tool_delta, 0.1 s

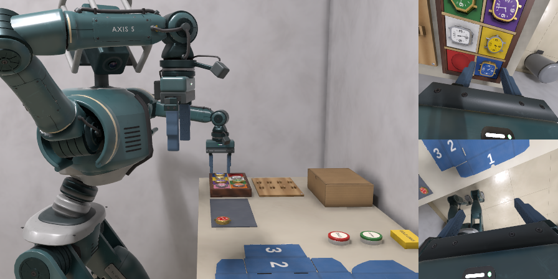R -58 133 823, 0 100 0, -12 0 -99, 110. L 40 394 1663, -1 100 0, -100 -1 -2, 56. Base. Camera 1246, 0 16 99, 100 1 0

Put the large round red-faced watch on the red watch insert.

R500500500 L535502493500500500500 B500500500
